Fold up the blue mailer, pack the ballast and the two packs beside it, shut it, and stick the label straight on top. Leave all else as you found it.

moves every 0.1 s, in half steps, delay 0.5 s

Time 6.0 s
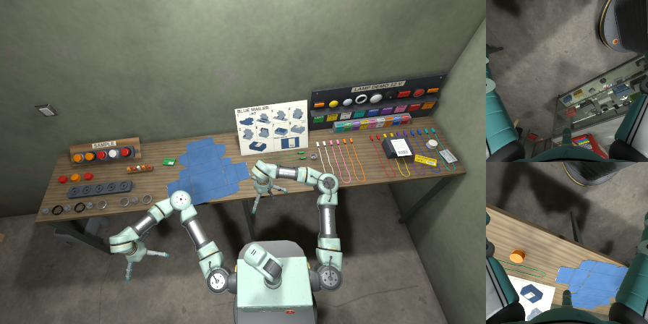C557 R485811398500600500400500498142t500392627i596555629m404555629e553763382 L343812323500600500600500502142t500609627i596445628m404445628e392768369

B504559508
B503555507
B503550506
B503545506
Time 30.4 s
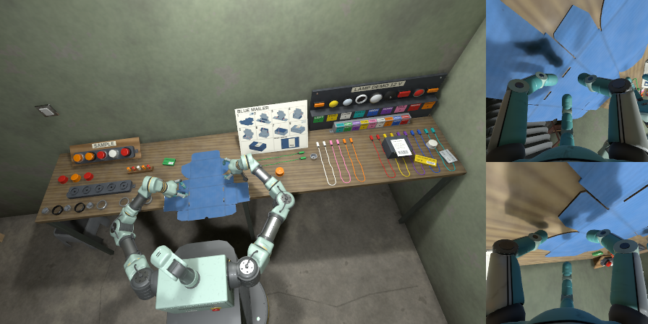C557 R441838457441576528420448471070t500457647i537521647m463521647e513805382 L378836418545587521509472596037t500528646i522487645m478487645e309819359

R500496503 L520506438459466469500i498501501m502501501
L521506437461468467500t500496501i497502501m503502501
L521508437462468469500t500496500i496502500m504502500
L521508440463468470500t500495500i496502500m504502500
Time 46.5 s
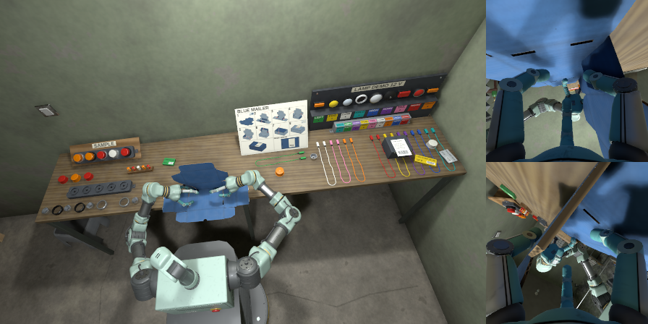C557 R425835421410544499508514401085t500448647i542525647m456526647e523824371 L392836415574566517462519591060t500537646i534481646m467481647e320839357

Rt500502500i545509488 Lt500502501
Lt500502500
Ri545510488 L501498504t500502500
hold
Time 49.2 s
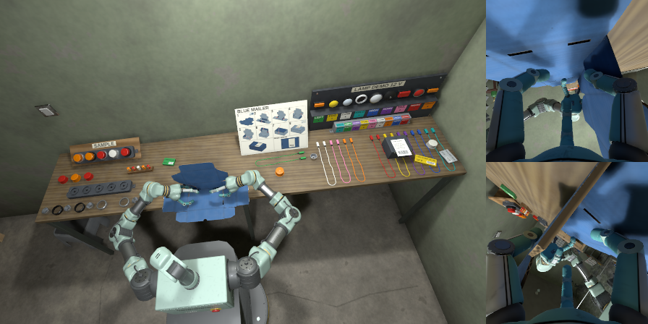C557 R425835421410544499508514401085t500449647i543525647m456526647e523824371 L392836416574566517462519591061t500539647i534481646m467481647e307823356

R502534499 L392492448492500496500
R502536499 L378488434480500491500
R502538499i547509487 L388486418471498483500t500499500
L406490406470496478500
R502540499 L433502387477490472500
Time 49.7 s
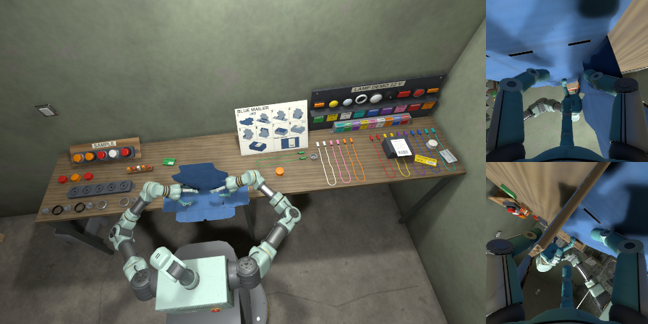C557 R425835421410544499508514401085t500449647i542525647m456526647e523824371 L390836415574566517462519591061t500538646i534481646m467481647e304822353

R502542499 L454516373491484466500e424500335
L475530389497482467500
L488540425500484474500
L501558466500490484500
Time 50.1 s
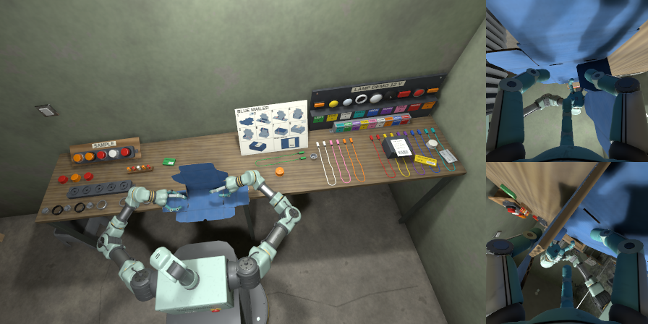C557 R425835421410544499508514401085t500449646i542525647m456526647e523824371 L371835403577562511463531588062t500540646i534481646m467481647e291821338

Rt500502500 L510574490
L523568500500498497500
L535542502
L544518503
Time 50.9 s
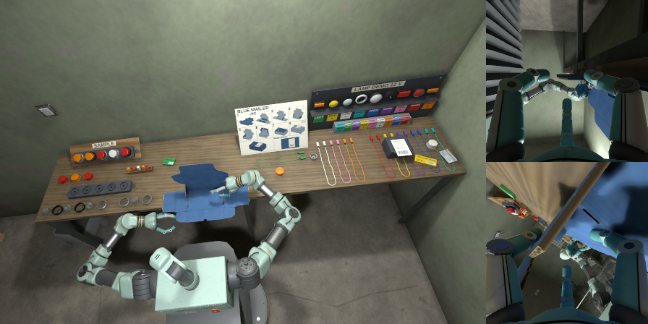C557 R425835421410544499508514401084t500449646i542524647m456526647e523824371 L365848381588544517462545581062t500539646i534481646m467481647e281826310

L511442501498500510500
L517442502497500512500
L524444501497500512500
L535450502497500512500
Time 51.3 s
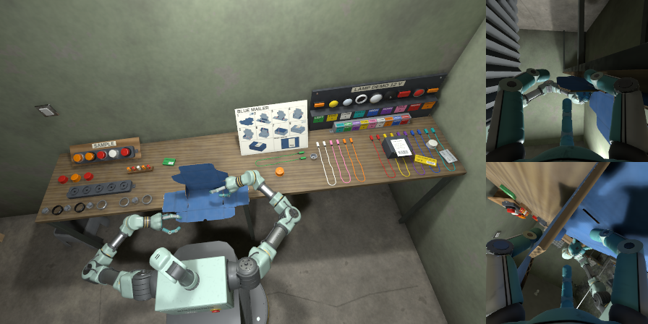C557 R425835421410544499508514401084t500449646i542524647m456526647e523824371 L372848382588544517462545581062t500539646i534481646m467481647e283828313

L544456503497500512500
L552466504497500512500t500499500
L558476505497500512500
L561488505497500512500
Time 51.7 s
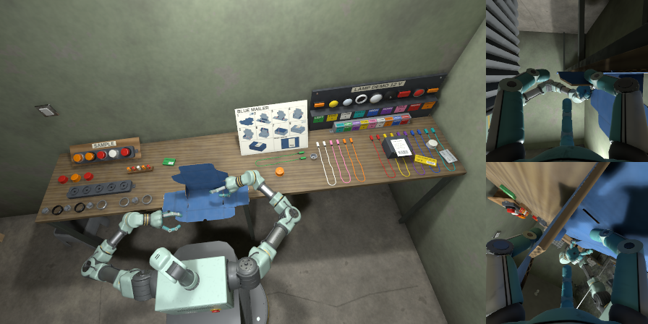C557 R425835421410544499508514401084t500449647i542524647m456526647e523824371 L374840382586549517460543580062t500539646i534481646m467481647e283824318

L562498504498500514500
L561512502498500514500
L557522503500500513500
L551534503497500512500
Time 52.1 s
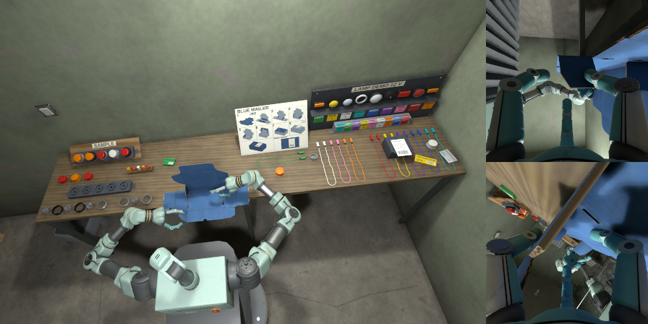C557 R425835421410544499508514401084t500449647i542524647m456526647e523824371 L380833382582555516456542580062t500540647i534481646m467481647e286822327

L542542505497500512500
L530536502
L517522502
Rt500501501
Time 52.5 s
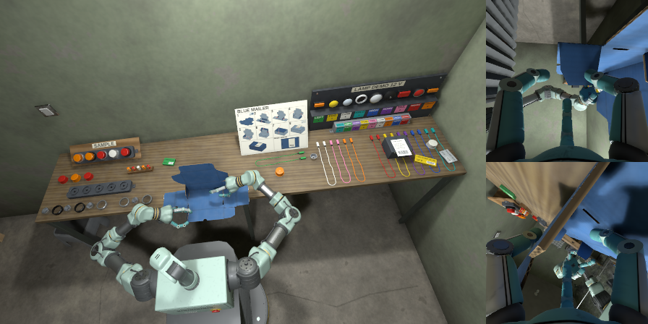C557 R425835421410544499508514401084t500449647i542524647m456526647e523824371 L390834383578561516453539579062t500539647i534481646m467481647e292823338

Lt500500501
Lt500501501
Rt500501500
hold
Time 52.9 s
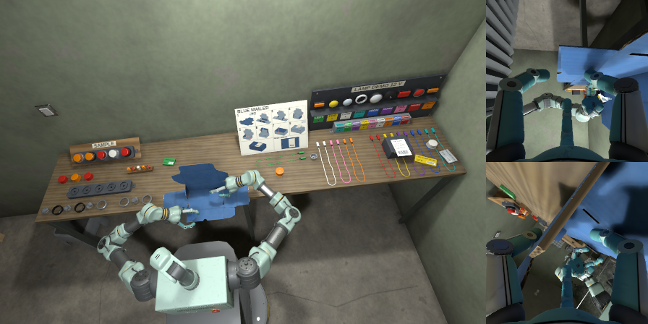C557 R425835421410544499508514401084t500449647i542524647m456526647e523824371 L396840383574566515451537579061t500538646i534481646m467481647e296825343

Rt500501499 Lt500502501
hold
Lt500503501
hold
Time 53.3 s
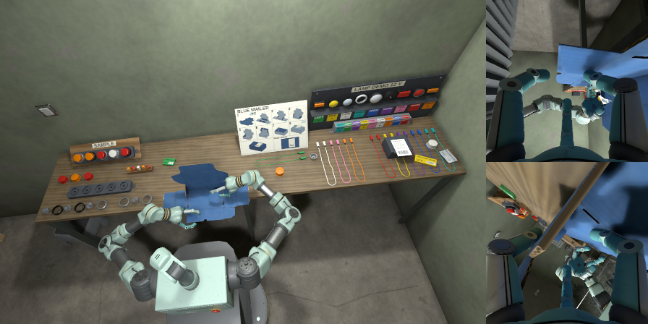C557 R425835421410544499508514401084t500449647i542524647m456526647e523824371 L396840383573566515450536579061t500537647i534481646m467481647e296825343

hold
L482470497t500508500i503498500m496498500
L459440494m497498500
L430424489t500512500i506496500m494496500
Ri548509487 L412432486t500505500i504498500m496498500
L402450486t500505500i507496500m493496500
L402466486501502502500t500502500
Rt500502500 L419488483519506505500t500505500i507496500m493496500
L440506479540512512500t500503500i504498500m496498500
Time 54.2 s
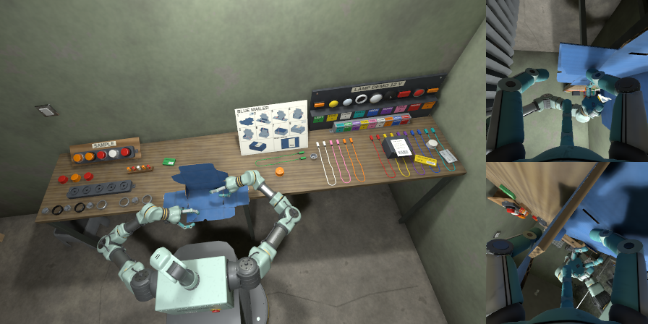C557 R425835421410544499508514401084t500449647i541524647m456526647e523824371 L393835383573566515451537579069t500545647i536479646m464479647e292820340

L458522477558516515500t500507500i507496500m493496500
L467530478568516517500t500504500i504498500m496498500
L469538484571518518500t500505500i505497500m495497500
L470540488571518518500
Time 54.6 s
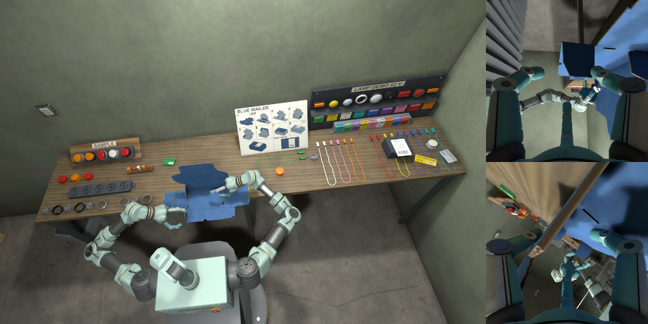C557 R425835421410545499508514401084t500449647i542524647m456526647e523824371 L377827380573566515451536579084t500551647i543475647m457475647e283813328

L471544495571518518500
L473548501571518518500
L476552509571518518500
L478556515571516518500
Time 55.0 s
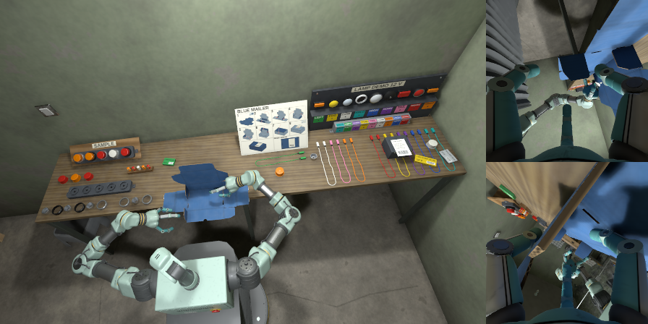C557 R425835421410545499508514401084t500449647i542524647m456526647e523824371 L369830377570565531456505590097t500557647i549472647m451472647e277810312

L479560519571516518500
L483560521568516517500
L488544514548512512500
hold
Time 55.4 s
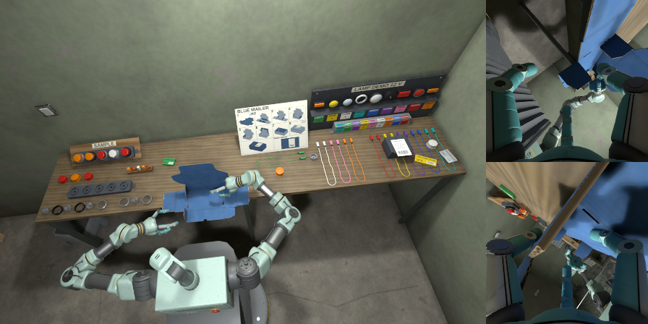C557 R425835421410545499508514401084t500449647i542524647m456526647e523824371 L363838377568556548467464587102t500559647i551470647m449471647e274805298

L500506503510502502500
L503500503
hold
hold
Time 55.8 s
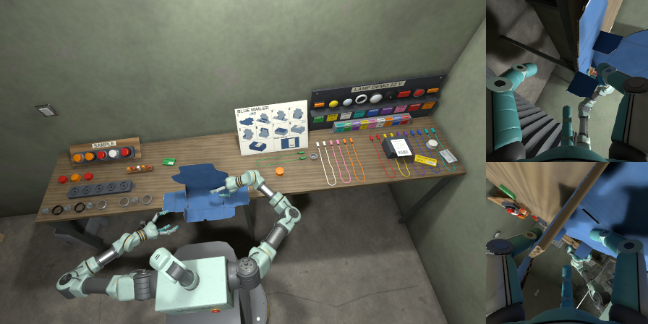C557 R425835421410545499508514401084t500449647i542524647m456526647e523824371 L360847380568541561480430568102t500559647i551470647m449471647e274806294

hold
hold
hold
L504498502
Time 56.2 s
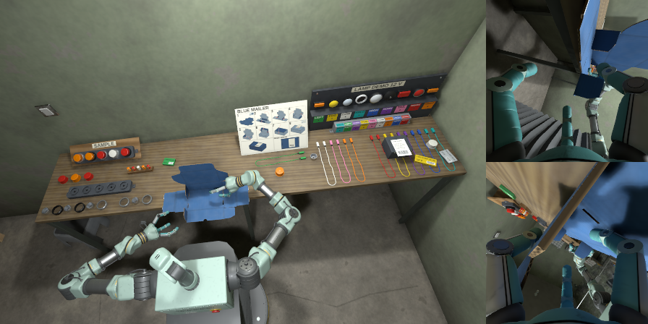C557 R425835421410545499508514401084t500449647i542524647m456526647e523824371 L359849380568537563483424563102t500559647i551470647m449471647e274807294

hold
hold
L503498500
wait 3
L503538500500500497500
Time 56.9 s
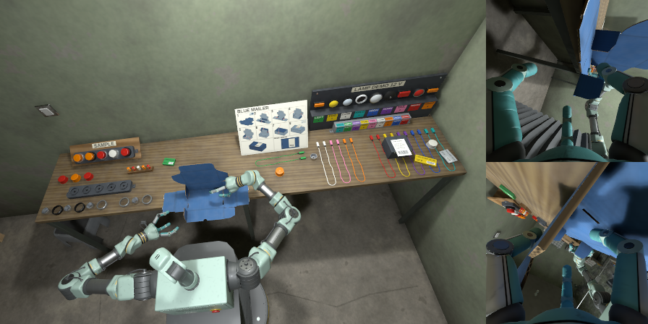C557 R425835421411545499508514401084t500449647i542524647m456526647e523824371 L360849381568537563483425563102t500559647i551470647m449471647e274807294

L506576501499500496500
L507600499499500493500
L506592501501500494500
L506568501501500494500
L504544502
L503524510
L499512518
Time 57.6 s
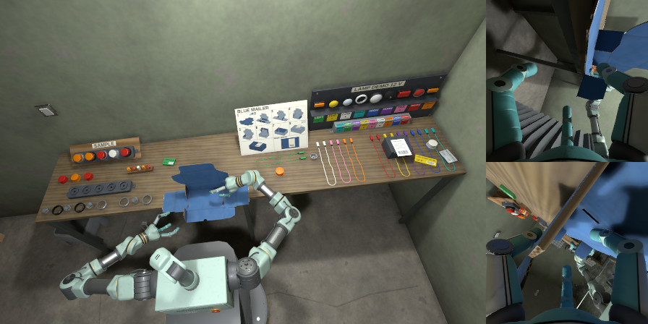C557 R425835421410545499508514401084t500449647i542524647m456526647e523824371 L360856380569536563481425563102t500559647i551470647m449471647e275813295

L500504528
L499500534
L501496540
L501492543
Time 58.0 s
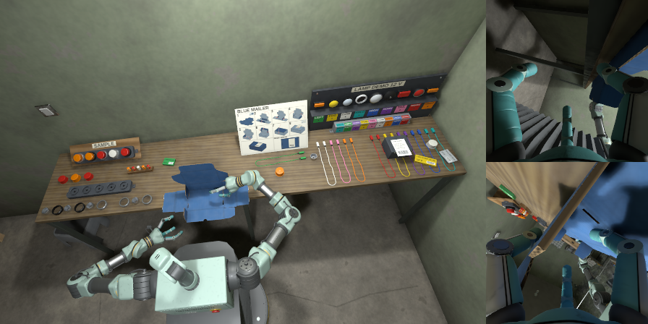C557 R425835421411545499508514401084t500449647i542524647m456526647e523824371 L361867381570533563479425563102t500559647i551470647m449471647e277817297

L499476534503500500500
L500458523508500501500
Rt500501500 L503446513515498503500
L508442509523498507500
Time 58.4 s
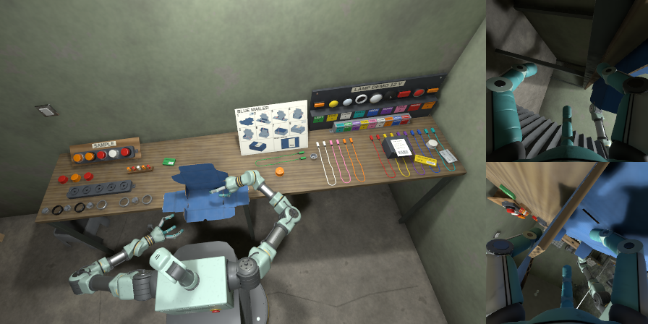C557 R425835421411545499508514401084t500449647i542524647m456526647e523824371 L360868385570533563479425563102t500559647i551470647m449471647e277817303

L516448510524500511500
L524452511524500514500t500500499
L537462511518500513500e521566488
L546470509513498513500
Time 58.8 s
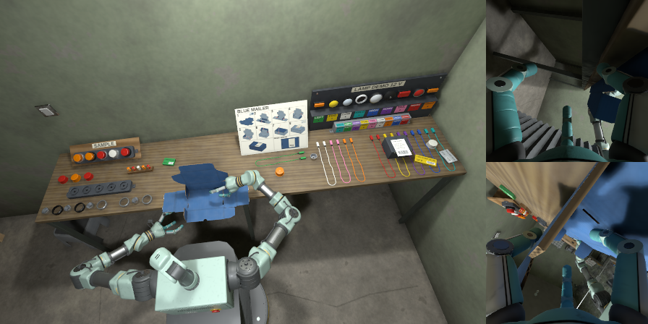C557 R425835421411545499508514401084t500449647i542524647m456526647e523824371 L360864390570532564479424561102t500559647i551470647m449471647e277815305

L556478509507498512500t500501500
L562482507
L565488507502500506500t500502500
L563490506
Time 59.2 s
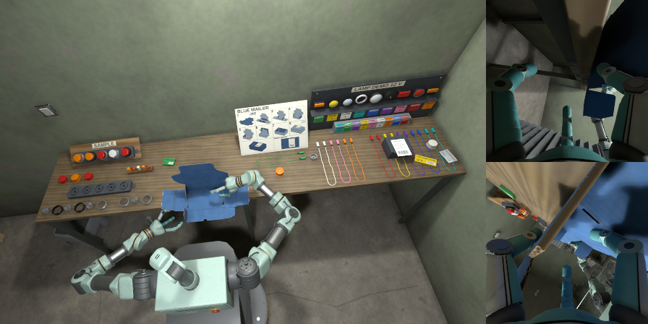C557 R425835421411545499508514401084t500449647i541524647m456526647e523824371 L363856392568527568484415551102t500559647i551470647m449471647e279825300

L549488504
L532480502t500499500
L516470497498500501500t500493500i493504500m507504500
L509458495496500501500t500484500i481511499m519511499
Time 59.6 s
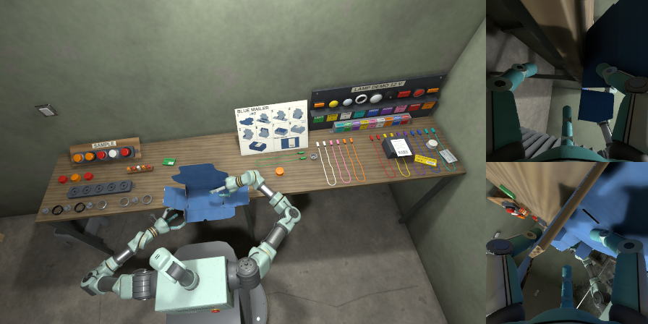C557 R425835421411545499509514401084t500449647i541524647m456526647e523824371 L371852393566528569488412547102t500558646i551470647m449471647e285837302

L505454496490500498500t500473497i466519493m533520493
L504454502486500496500t500467492i461523486m539524486e487466531
L503460510481500495500t500474493i472516488m530520488e487464538
L501462517477500493500t500490497i491506496m513511494
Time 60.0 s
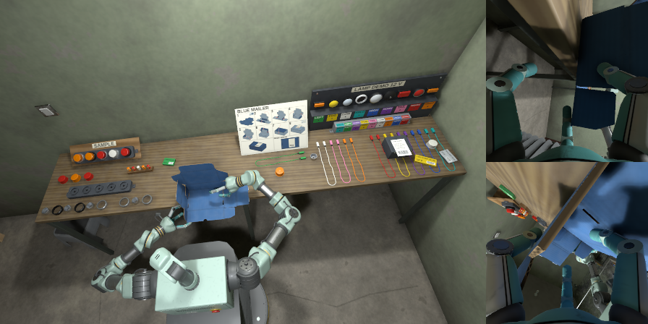C557 R425835421411545499508514401084t500449647i541524647m456526647e523824371 L378850394566529570489412546102t500558646i551470647m449470647e289842306

L499464521478500492500t500504503i507496505m499507500
L499466521481500492500t500511505i516491509m491504503
Rt500502500 L500472523487500493500t500520506i525485509m478499505
Ri549511488 L502474524491500495500t500509504i515491506m484503505
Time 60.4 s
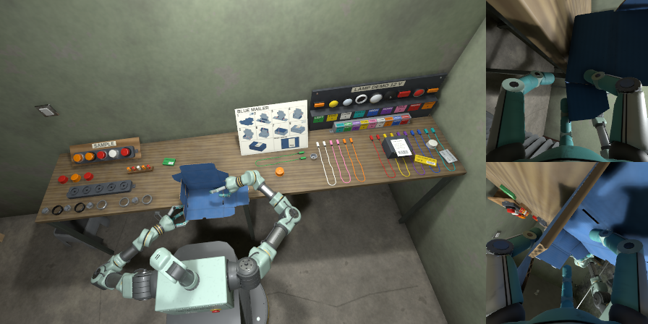C557 R425835421410544499508514401083t500449647i540523647m456526647e523824371 L379844393566531568488415551031t500527642i514492638m482482641e287838310

L503478526t500521504i506496502m487508503
L504484527499500498500t500515502i484509495m509519496
L503486523510500502500t500499499i465520483m528530484
L502486519522500508500t500483496i464521478m532532478
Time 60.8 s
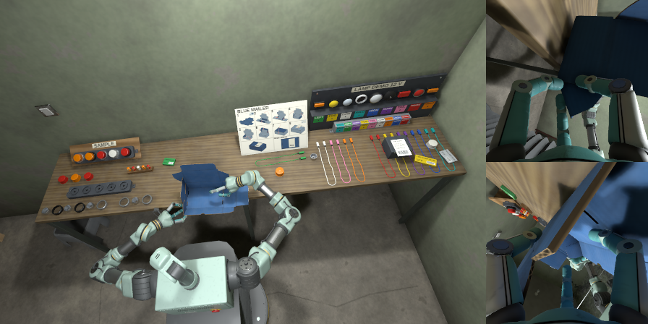C557 R425835421410544499508514401083t500449647i540522647m456526647e523824371 L378840396567537564484422561036t500528643i519489642m484477643e287834316

Ri549513488 L497486512533500512500t500487498i481511489m522524485
Rt500505500 L496486508537502514500t500501500i503498504m502509498
L498486504538504513500t500514502i515487514m490500507
Rt500506500i548514488 L501484502537504511500t500499499i524481515m480495509
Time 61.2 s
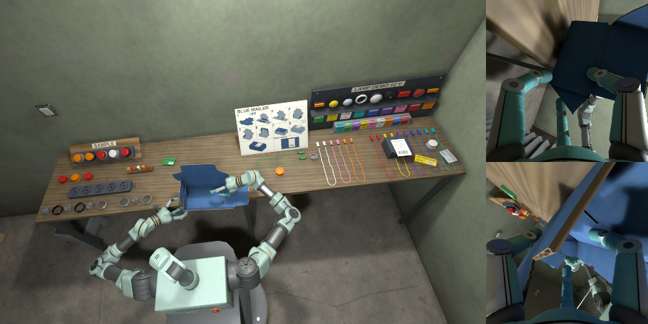C557 R425835421410544500508515401083t500448647i540522647m456526647e523824371 L378837399568538563483424563056t500549648i522487644m479475645e287833319

L503488500527502509500t500496498i521483510m478495508
Rt500506500 Lt500486496i504495501m488501504
Rt500506500i548514488 Lt500489497i493504496m495505501
Rt500506500 Lt500491497i490506495m497507500
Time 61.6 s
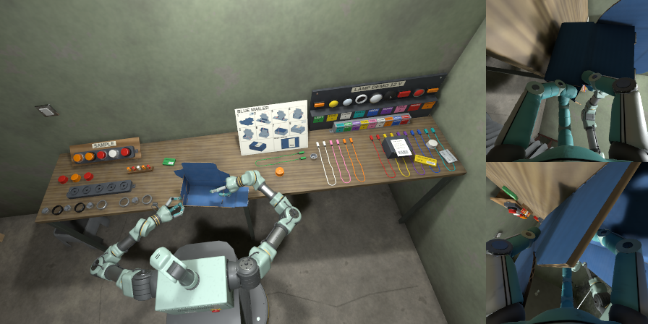C557 R425835422410544500507515401084t500447647i540521647m456526647e524824370 L377834401566530569489414549018t500539646i500505631m499492636e287835317

Rt500507500i548515488 Lt500494498i493504496m498506500
Lt500498500i498501500m495504502
Ri547515488 Lt500505502i506497504m489499505
Rt500507500 L503502500499502498500t500508503i510495505m487496507
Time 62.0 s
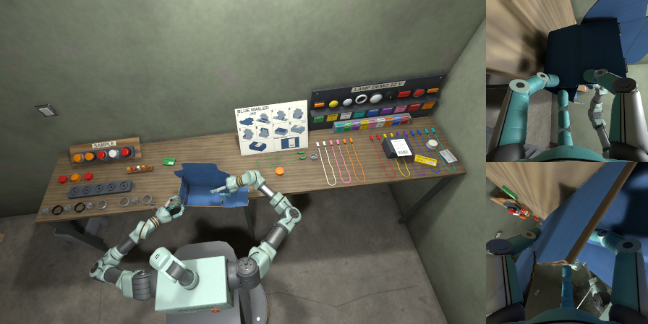C557 R425835422410544500508515401084t500447647i540521647m456526647e524824370 L376832401566524572494407536031t500534645i518489642m492487639e287836315

Ri547515488 L492506499495506497500t500509503i513492505m482493508
L482512497490512498500t500504502i513492504m479491508
Rt500507499i547515488 L476516496486514496500t500510501i519489503m471487507
L472514497486514496500t500509501i516491502m472488506e467428491
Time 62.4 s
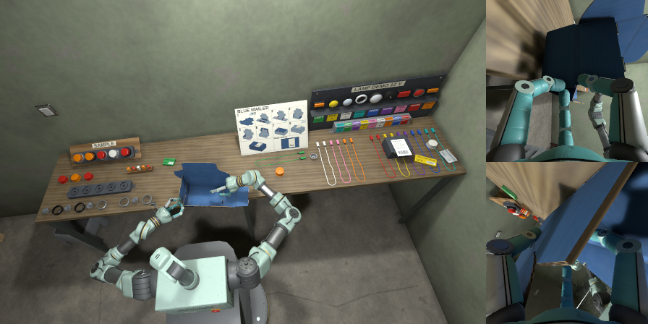C557 R425835422410544500508515401083t500448647i540522647m456526647e524824371 L377832401566523572494407536018t500527643i511494639m494491637e287836315

Ri547516488 L476510499488510494500t500508500m473489503e477442493
L480508501489504496500t500505500m477492501e483456495
L484508500489500496500m482496500e491474495
L486510498489500499500m488499500e493484495
